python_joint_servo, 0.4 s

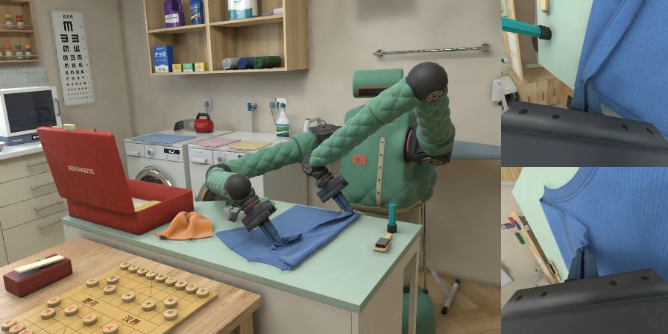R joints 76 37 -70 91 105 -69 49, 858 -39 828, 0 67 -74, 0 -74 -67, 3. L joints 126 10 -123 126 114 -93 97, 503 49 829, 0 67 -74, 0 -74 -67, 4. Torso joints 445. Base. Camera 1912 639 1375, -79 -57 -24, -58 82 -5
right.servo_j([1.326, 0.639, -1.218, 1.592, 1.836, -1.199, 0.850])
right.gripper.move(0.003)
left.servo_j([2.191, 0.182, -2.145, 2.204, 1.992, -1.626, 1.696])
left.gripper.move(0.004)
torso.move(0.445)
base.move(0.000, 0.000, 0.000)

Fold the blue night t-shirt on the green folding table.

right.servo_j([1.341, 0.627, -1.224, 1.590, 1.826, -1.210, 0.868])
right.gripper.move(0.001)
left.gripper.move(0.002)
